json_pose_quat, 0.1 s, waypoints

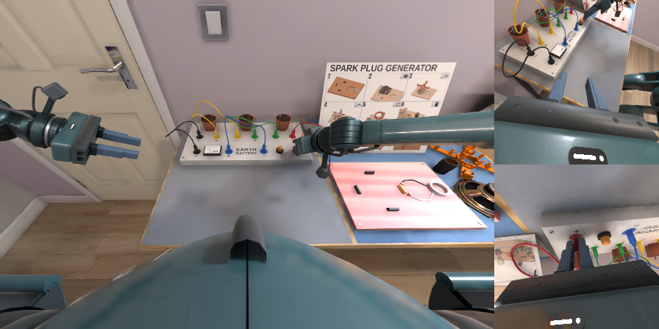R 521 -175 52, 62 18 -76, -27 96 1, 10. L 404 279 162, 25 -80 -55, -96 -28 -1, 36. Base. Head 0 49. Camera 106 1 438, 66 0 -75, 0 -100 0
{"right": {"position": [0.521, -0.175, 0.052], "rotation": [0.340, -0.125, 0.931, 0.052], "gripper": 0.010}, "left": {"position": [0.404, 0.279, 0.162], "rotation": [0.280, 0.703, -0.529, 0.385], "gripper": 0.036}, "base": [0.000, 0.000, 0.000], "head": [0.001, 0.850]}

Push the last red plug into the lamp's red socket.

{"right": {"position": [0.518, -0.179, 0.035], "rotation": [0.323, -0.123, 0.937, 0.048], "gripper": 0.000}, "left": {"position": [0.405, 0.278, 0.162], "rotation": [0.279, 0.703, -0.531, 0.381]}, "head": [-0.001, 0.846]}
